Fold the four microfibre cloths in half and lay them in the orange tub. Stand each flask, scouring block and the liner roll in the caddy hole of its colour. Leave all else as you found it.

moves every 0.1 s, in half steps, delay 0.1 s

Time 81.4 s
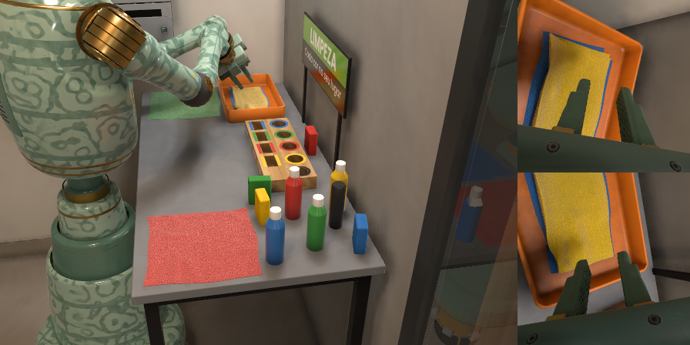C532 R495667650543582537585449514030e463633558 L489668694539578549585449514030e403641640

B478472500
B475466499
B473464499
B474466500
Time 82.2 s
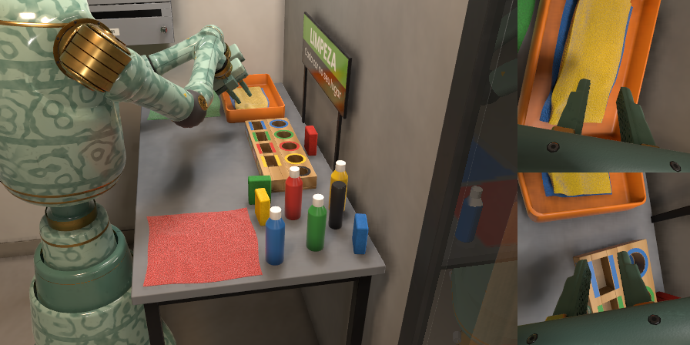C532 R494667618544582538585449514030e461633528 L488667663539578550585449514030e402641610

hold
hold
hold
hold
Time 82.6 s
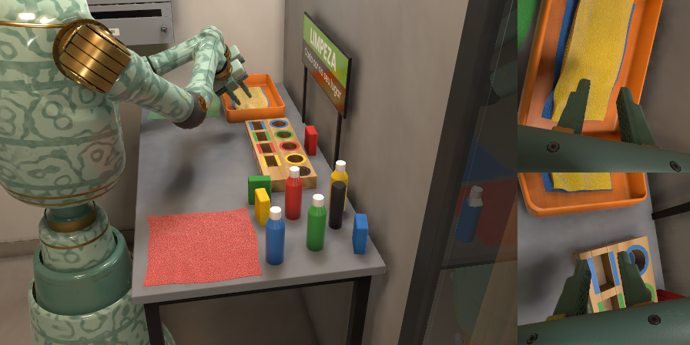C532 R494668618543582537585449514030e461633527 L488668662539578549585449514030e402641609

hold
hold
R496498488499500503500 L490500498499500503503
R491498473497502504503 L478500495498500505510
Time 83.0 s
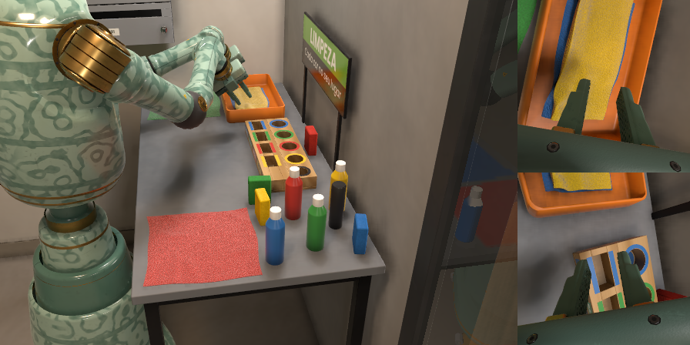C532 R494667618543582537585449514030e462633527 L488668662539578549585449514030e402641609

R486500458496502506500 L466502495495502507500
R480500447494502510500 L458504492494502510510
R477500436492502511500e499532462 L449508492493502513500
R475500427491502513504e489538461 L444510490492502515509
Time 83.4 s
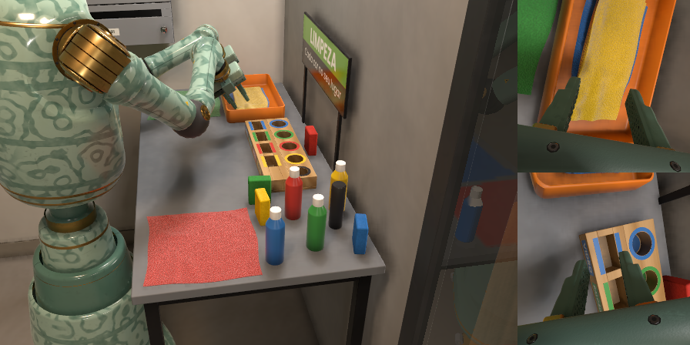C532 R491667609540585535587453515033e464637521 L481668661535581546588454515050e399643608

R473502424491504513500e495532458 L441512489491502518500
R472502427491504513500e497528459 L444516490490502516510
R472502427491504513500 L445516492490502516500
R470504426491504513503 L444518490490502516507
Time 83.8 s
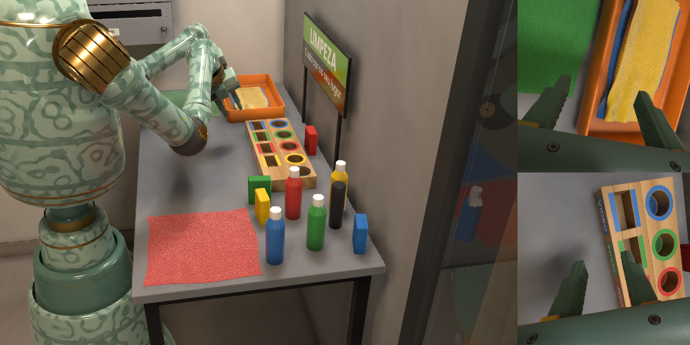C532 R485667593532590529591462516037e462645512 L469671659526588540593466516069e394647606

R471504427489502514500 L447520488490502516500
R469508428487502515500 L448522490490502516506
R469514428487502515500e527502455 L449526492490500516500
R467520429488502517500e522504451 L449532492490500516507
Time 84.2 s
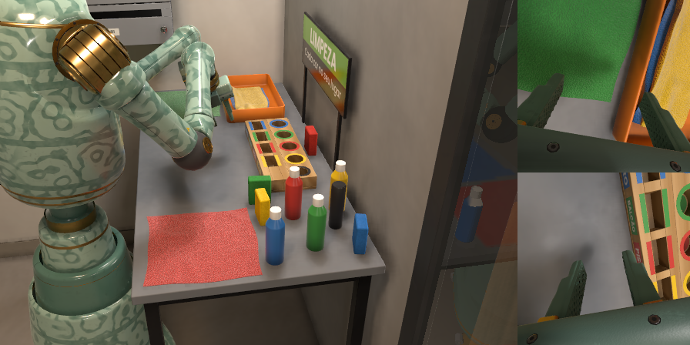C532 R479668577523595522595473516040e466648502 L457676657515593533596478516082e391650603

R465524430488502517500e514506451 L451536491488500517500
R466526432488502517500 L454538492490502516505
R469528437487502515500 L458538492491502513500
R471526447491502513503 L463532494491500513500
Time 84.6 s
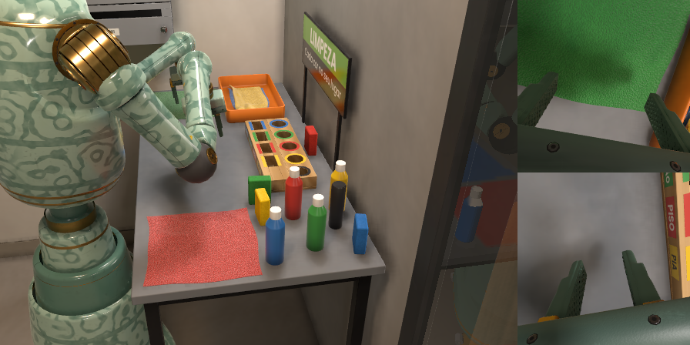C532 R471673562512598514598486517040e469649490 L446683655504597526598491517094e388652601

R478520460494500510500 L475524495494500510500
R486512471495500507500 L482518495496500506500
R493506486 L490510498
L497502499498500501503
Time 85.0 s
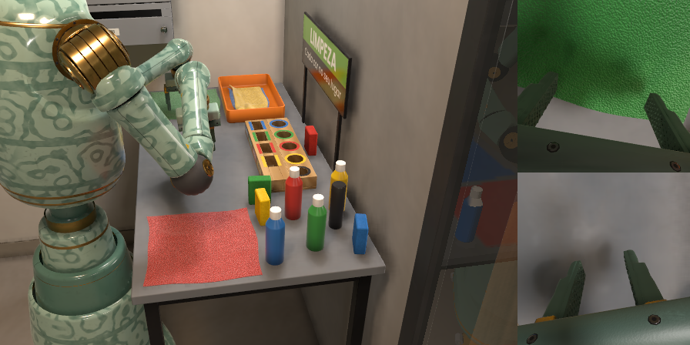C532 R466677553504600509598494517043e468652483 L440689654497598521599500517094e386653600

hold
hold
hold
hold
L498508501
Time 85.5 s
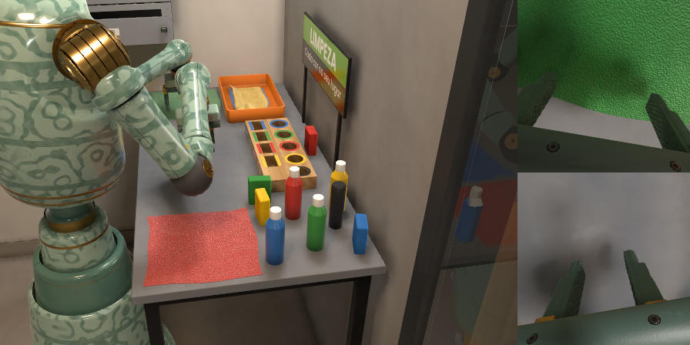C532 R466677552504600508598495517043e467652483 L439690654496598520599500517097e386653600

L496518504502500499500
L494520505
L496518504
L498512501
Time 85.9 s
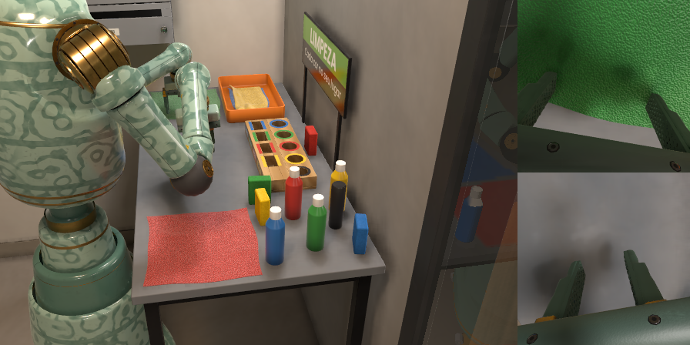C532 R466677552504600508598495517043e467652483 L439693655497598521599500517097e384654601

hold
hold
hold
hold
L500502500
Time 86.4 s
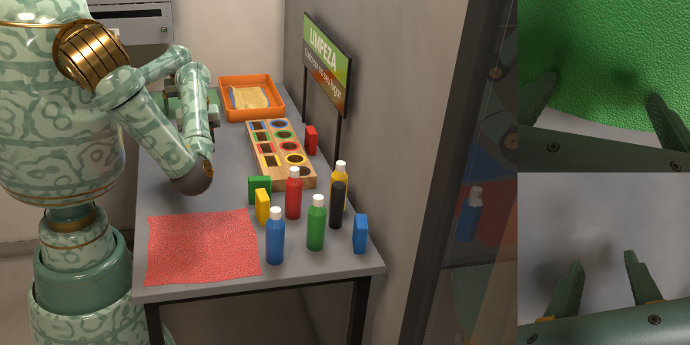C532 R466677552504600508598495517043e467652483 L439695655497598521599500517097e383654602

hold
L498502501
L499504503
hold
L498504501500500500497
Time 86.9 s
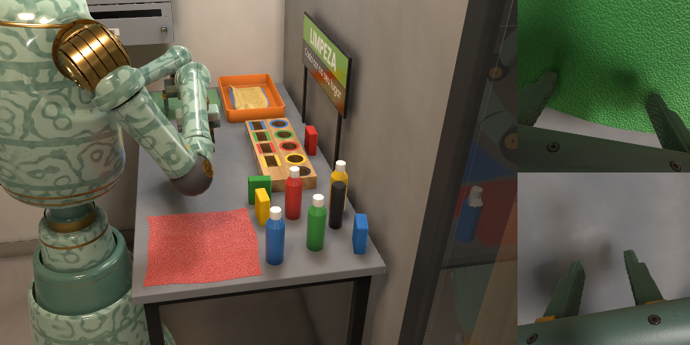C532 R466677552504600508598495517043e467652483 L439695655496598521599500517097e383654602

L498504501502500499508
hold
hold
hold
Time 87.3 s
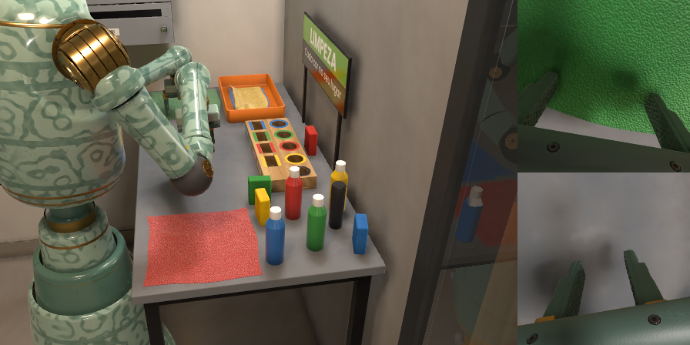C532 R466677552504600508598495517043e467652483 L439695655496598521599500517095e383654602

hold
L501504497
L501504493
L503504483
L505506473
L507506465
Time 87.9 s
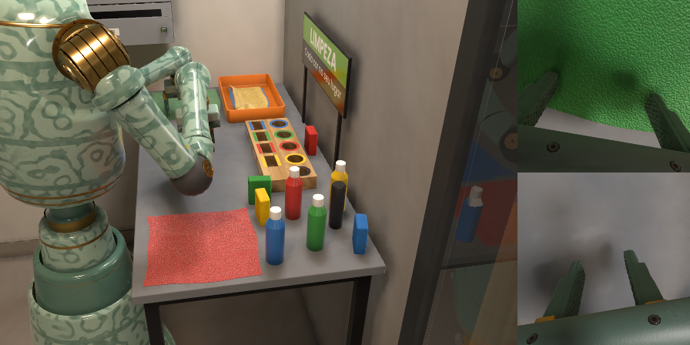C532 R466677553504600508598495517043e467652483 L439695654496598522599500517095e383654601

L509508460
L508510458
L506512454
L507512452
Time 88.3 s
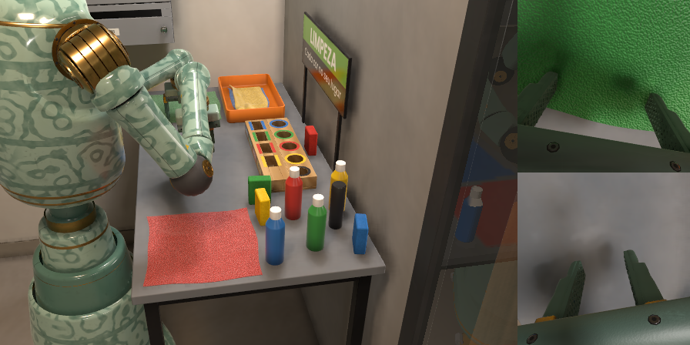C532 R466677552504600508598495517043e467652483 L440695647496597522599500517095e383656596

L510512453
L511514450
L509514451
L509514451495500498500
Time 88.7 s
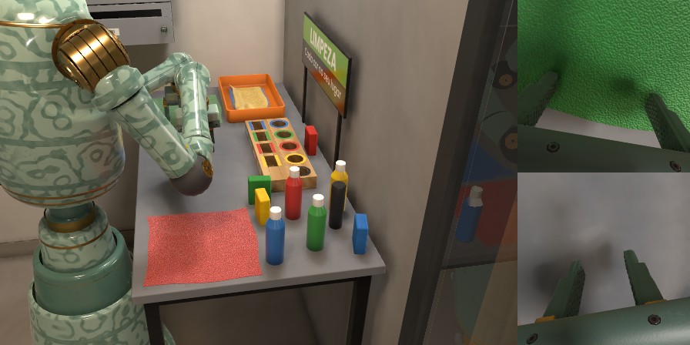C532 R466677552504600508598495517043e467652483 L441695639496597523599500517095e384657590

L509514451
L510514448
L510514448
L510514448
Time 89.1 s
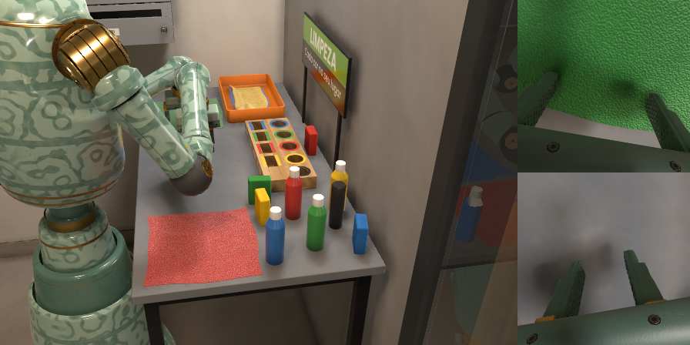C532 R466677552504600508598495517043e467652483 L443695631496597523599500517095e384658584

L508514449
L508514449
L509514451
L508514449e493504481
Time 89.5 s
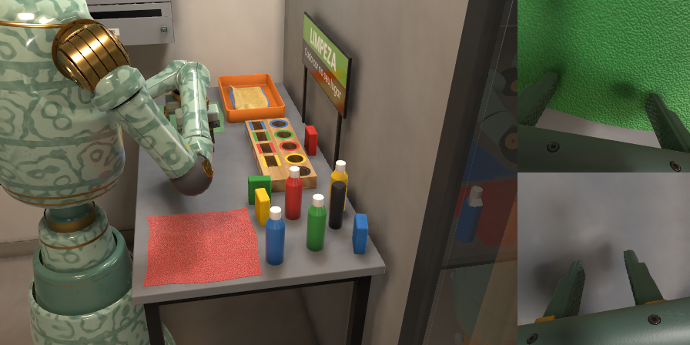C532 R466677552504600508598495517043e467652483 L444695622496597523599500517095e384658578

L508514449e488504490
L509514451
L509514451e490504494
L510514448e488504499
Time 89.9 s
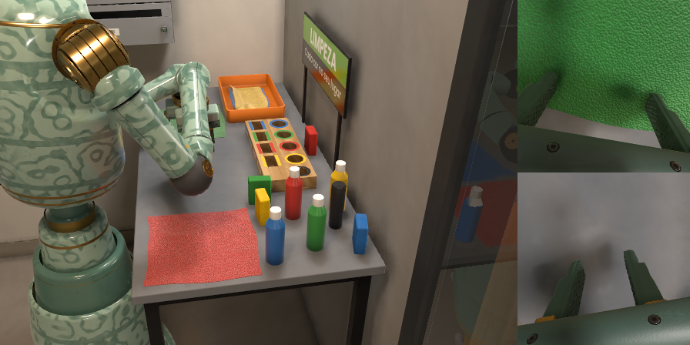C532 R466677552504600508598495517043e467652483 L446695614496597523599500517095e384659575

L508514449e490502498
L500500500500500500500e500500500
L497500517
hold
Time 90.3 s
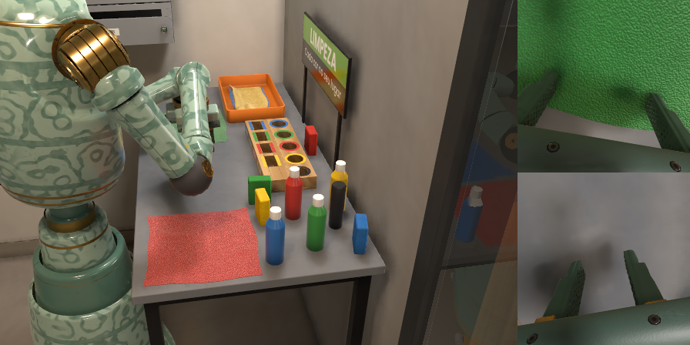C532 R466677552504600508598495517043e467652483 L447695608496597523599500516095e383659574

hold
hold
R498500501 L500498500
R500500500 L500500500500500500497
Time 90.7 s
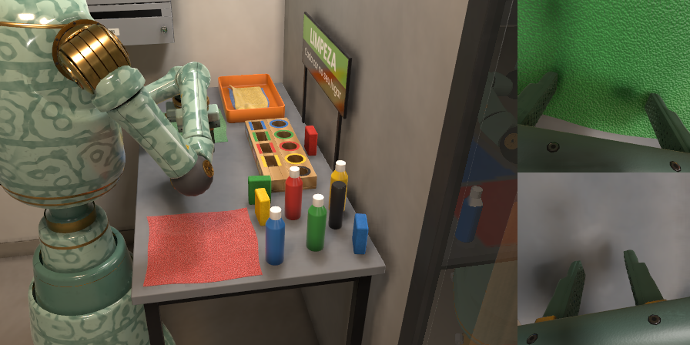C532 R466677552504600508598495517043e468652483 L447695609496597523599500517095e383659575

hold
hold
hold
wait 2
Le494502519
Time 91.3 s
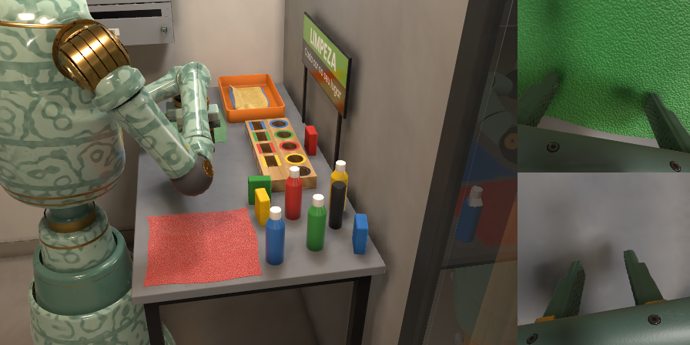C532 R466677552504600508598495517043e468652483 L447695610496597523599500517092e383659575

L500498500500500500503e486502549
Le483500569
L498500501500500500497e485494577
Le487488582
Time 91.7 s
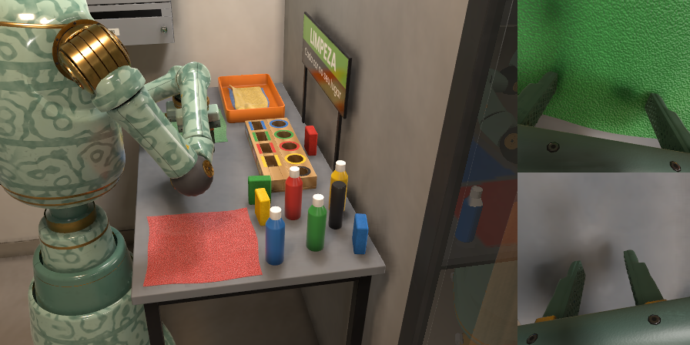C532 R466677552504600508598495517043e468652483 L447695609496597523599500516093e381659584

Le492480587
L500498500e496470591
Le502462593
Le505462578
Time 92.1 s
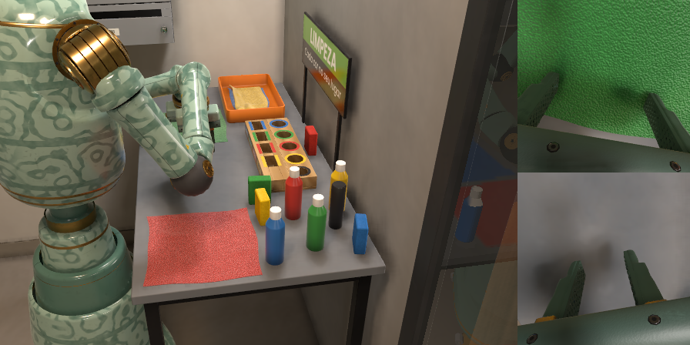C532 R466677552504600508598495517043e468652483 L447695609496597524599500516092e379655602

L498500501497500499503
hold
hold
hold
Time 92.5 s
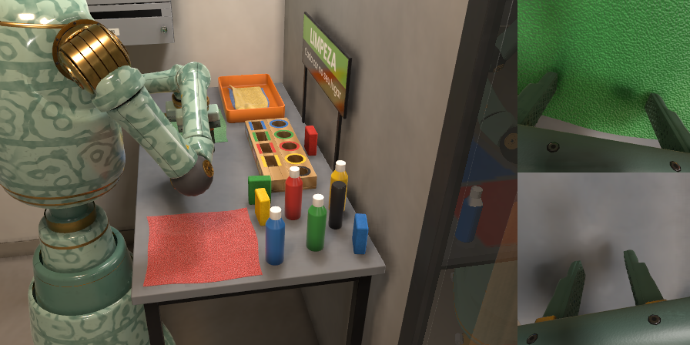C532 R466677552504600508598495517043e468652483 L447695609496597523599500516095e379650612

hold
L502500499
L502502495
L501502488
L502504481
L503504474
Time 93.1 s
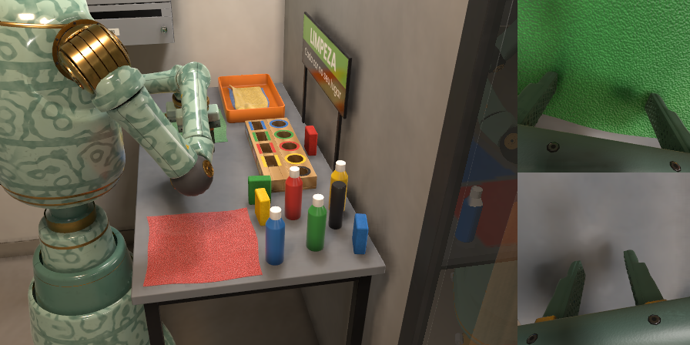C532 R466677552504600508598495517043e468652483 L447695609496597523599500516095e379650612

L504506467
L505508464500498500500
L505510462
L505510462
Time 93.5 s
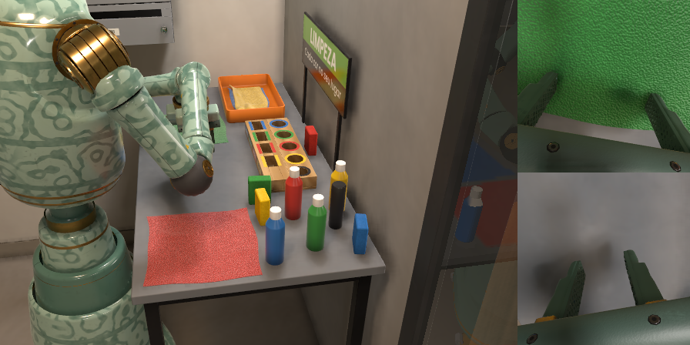C532 R466677553504600508598495517043e468652483 L448695604496597524599500516095e381651609

L505510460
L503510465
L501510470
L499510476
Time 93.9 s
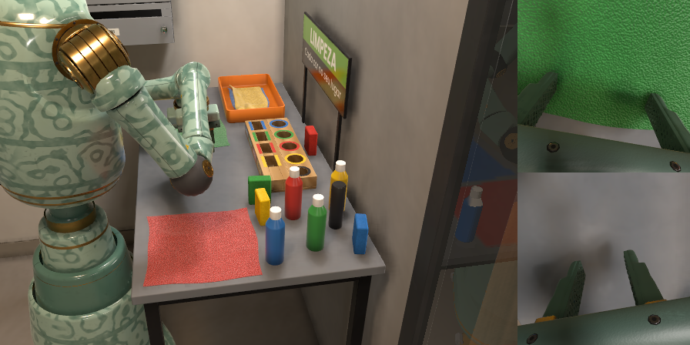C532 R466677553504600508598495517043e468652483 L449695598496597525599500517095e383652605

hold
L498510487
hold
hold
R497500504 L497498490493500499497
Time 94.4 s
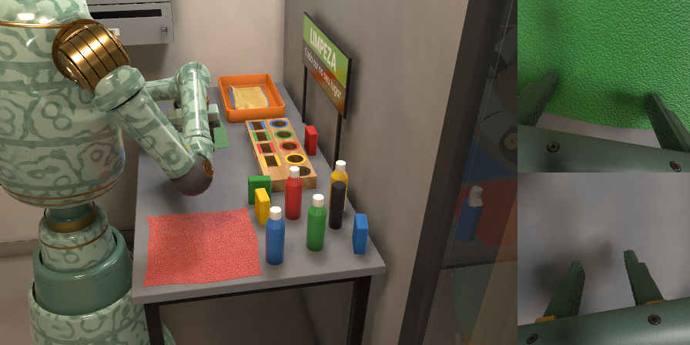C532 R466677553504600508598495517043e468652483 L450695596496597525599500516095e384653604

R494502510 L498486492490500498494
R488504517499500503500 L497474504492498497500
R484506526 L496470511490498498494
R482508536499500503500 L497480517492500497500
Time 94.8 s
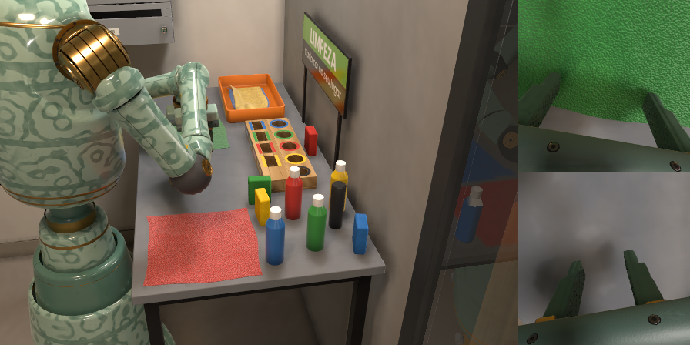C532 R464678555503600508598496517043e467652485 L449691596497598519599500517083e383653604

R480510541 L496490524495500498492
R480510546501500502500 L494496532496500500500
R479510548 L492498538496500500492
R478512551e472500543 L491500545496500500500
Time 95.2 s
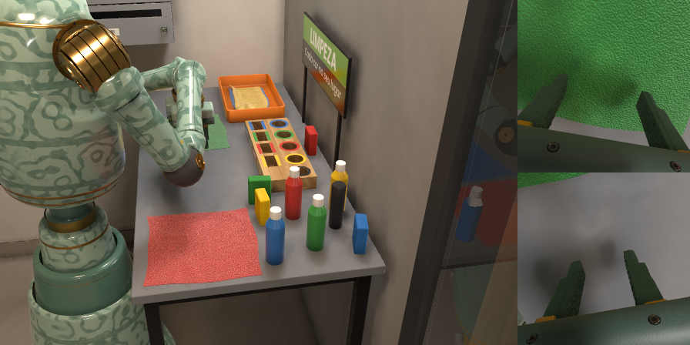C532 R460681565501600507599498517043e462653494 L448689602498599514599500517067e381652608

R479512553503500501500e472496543 L493500553495500498492
R480510555 L492498560
R479510557501500502500 L488498566497500499492
R478510563 L487500573496500500500
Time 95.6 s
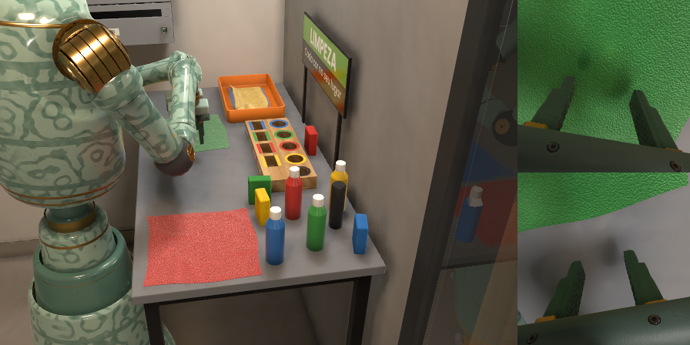C532 R456684577500600508599499517043e455652504 L446689614498599511599500517051e378649614

R478510560 L489500572495500498500
R487506536e491490527 L493500544e490496512
R496502511e520492504 L495500513
R500500504503500501500e521494498 L498498505502500499494
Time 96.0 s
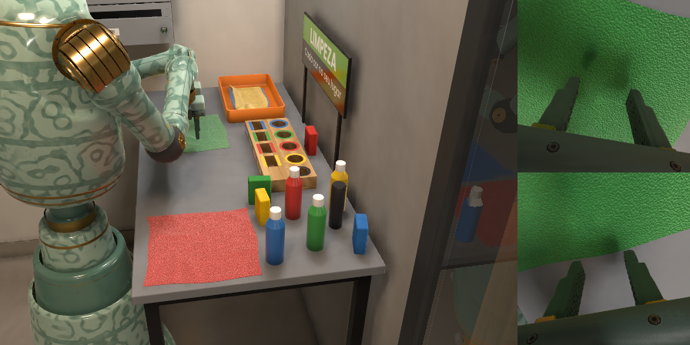C532 R452686587499600507599499517043e449649514 L444690627499600508599500517051e374647619

R494504523e497490517 L495498531500500500500
R487508538e484486530 L492502551
R490504529e497486521 L494500537
Re516490505
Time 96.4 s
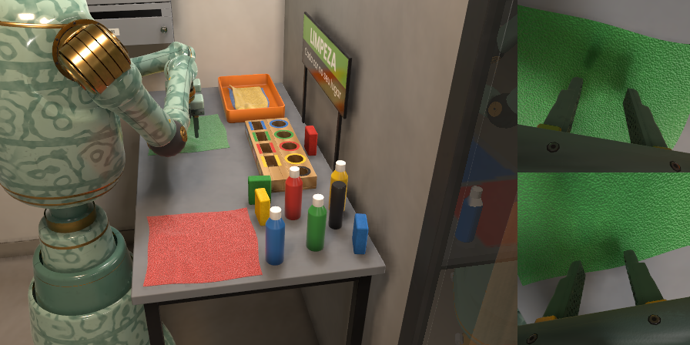C532 R450687593499600508599500517043e449647517 L443690634499600508599500517045e373646621

R500500500 L499498503500500500497
R496502511 L497500517
R492502520 L494500528497500499500
R495500513 L495500518
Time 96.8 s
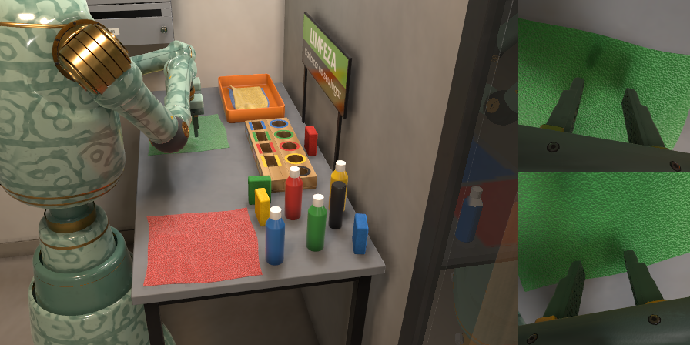C532 R450687595499600508599500516043e451645519 L443690637499600507599500517042e373645622

hold
hold
hold
R500516500e503502496 L497510499503500501500
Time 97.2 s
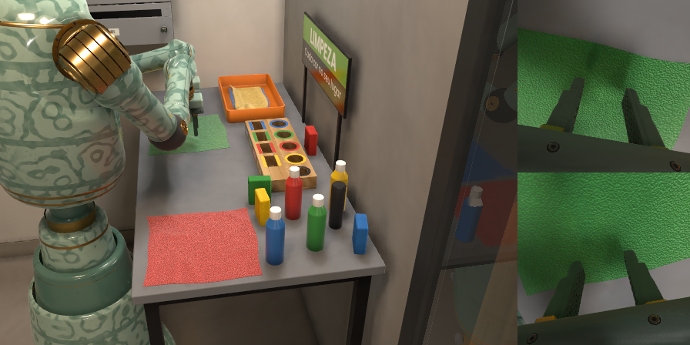C532 R450687596499600509599500516043e449644521 L443690638499600506599500517042e373644623

R501530497500498500500e499506494 L495520498
R503534496e498506492 L493522499503500501500
R501530497e496506493 L493520499
R499520498 L495512498502500499500
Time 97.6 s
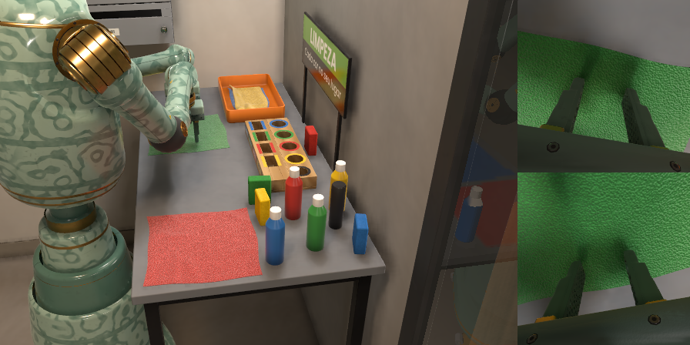C532 R450694595499600508599500517043e449645520 L441694638498600508599500517042e372645622

R500506500 L497504499
L500500500
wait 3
R499498498
hold
hold
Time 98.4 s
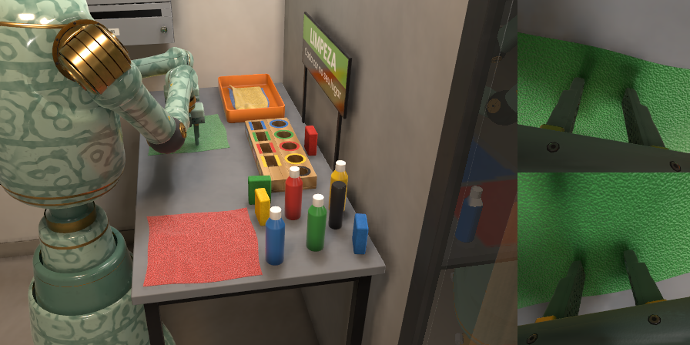C532 R450695595499600509599500517043e449646519 L441695638499600509599500517042e371646622

hold
R500500500
R500504500 L500502500
R500506500 L500506500
R500506500 L500506500
R500506500 L498506501
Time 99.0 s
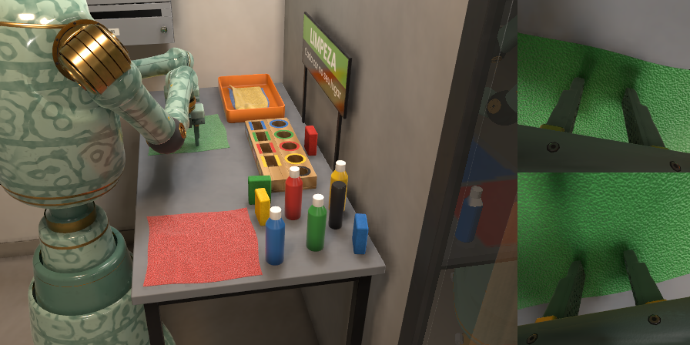C532 R450696595499600509599500517043e448646519 L441696638499600509599500517042e371646622

R500506500500500500497
hold
hold
hold
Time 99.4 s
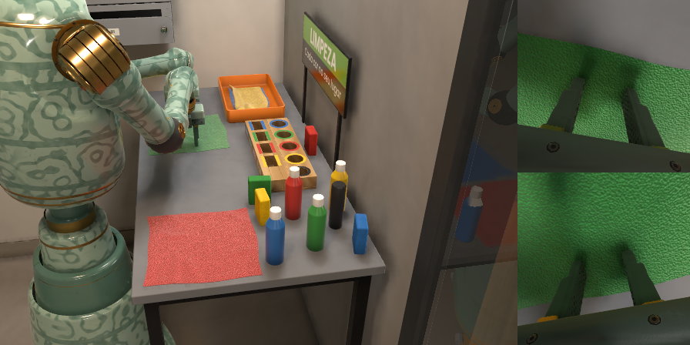C532 R450696595498600509598501517041e448646520 L441696638499600509599500517042e371646622

hold
R502506499502500499493 L500506500500500500490
L500506500500500500490
hold
R503508501499500498500 L500506500
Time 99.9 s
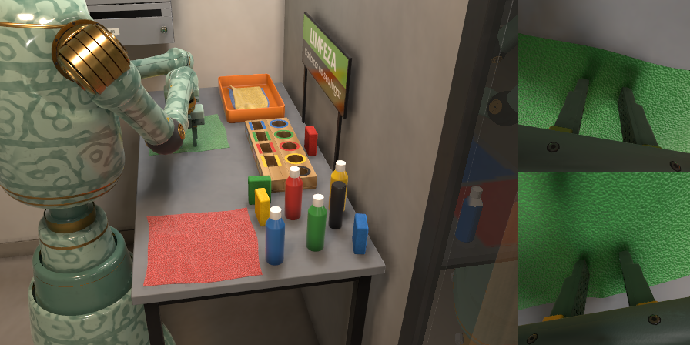C532 R450696595498600509598501517034e448646519 L441696638499600509599500517033e371646622

R503508501499500498492 L500506500502500499493
R503506501
L500506500500500500500
hold
R504506500501500497492 L502504499500500500492
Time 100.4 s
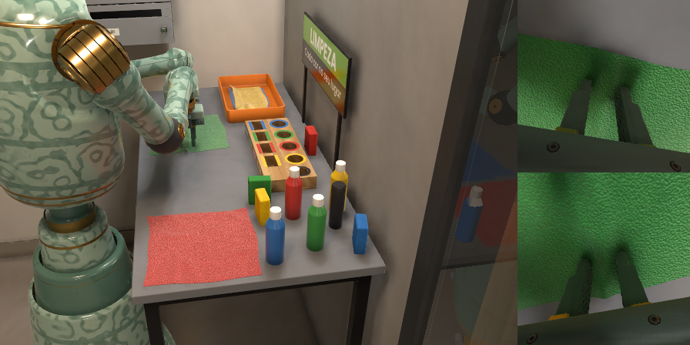C532 R449696595497600509598501518027e448646520 L441696638499600509599500517027e371646622

hold
L502506499
hold
R504508500499502498493 L500506500500500500493
hold
